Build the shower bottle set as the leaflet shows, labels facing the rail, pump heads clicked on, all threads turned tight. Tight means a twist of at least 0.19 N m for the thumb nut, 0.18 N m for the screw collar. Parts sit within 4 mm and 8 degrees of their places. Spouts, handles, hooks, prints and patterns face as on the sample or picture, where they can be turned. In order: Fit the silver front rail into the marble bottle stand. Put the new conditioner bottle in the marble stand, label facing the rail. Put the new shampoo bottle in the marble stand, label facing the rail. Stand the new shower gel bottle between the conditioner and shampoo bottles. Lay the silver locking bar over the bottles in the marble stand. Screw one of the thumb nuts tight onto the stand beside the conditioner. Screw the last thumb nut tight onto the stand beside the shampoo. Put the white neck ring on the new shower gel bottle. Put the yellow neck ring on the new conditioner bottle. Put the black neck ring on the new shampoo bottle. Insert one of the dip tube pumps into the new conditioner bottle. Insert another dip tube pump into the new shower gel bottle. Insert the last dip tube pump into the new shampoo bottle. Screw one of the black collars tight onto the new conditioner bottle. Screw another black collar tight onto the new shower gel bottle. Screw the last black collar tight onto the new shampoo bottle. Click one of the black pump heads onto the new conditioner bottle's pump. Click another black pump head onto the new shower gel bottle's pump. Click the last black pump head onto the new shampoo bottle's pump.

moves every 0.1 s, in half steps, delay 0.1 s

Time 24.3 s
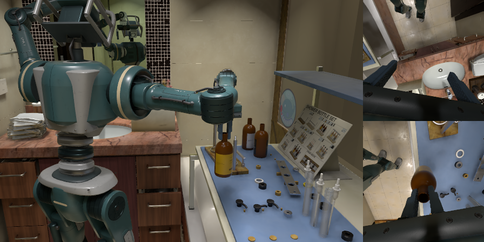C516 R539594523500600499596500528022e525545449 L393514615499600500410499543110e329486585

R488502607501460502500
R496506605500462500500
R507510605502464499500
R521514598502468499500
R536516591502472499500e516504587
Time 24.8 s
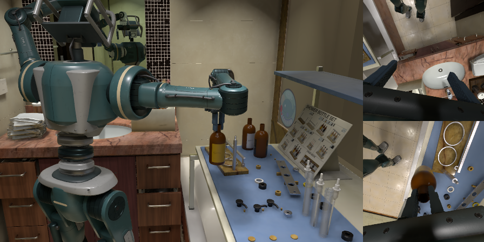C516 R537596553500600499579501561022e539547477 L393514615499600500410499543110e329486585

R549518577502478499500e508502574
R557518562502484499500e504502560
R555518543502490499500
R545514526501496497500
R529510511
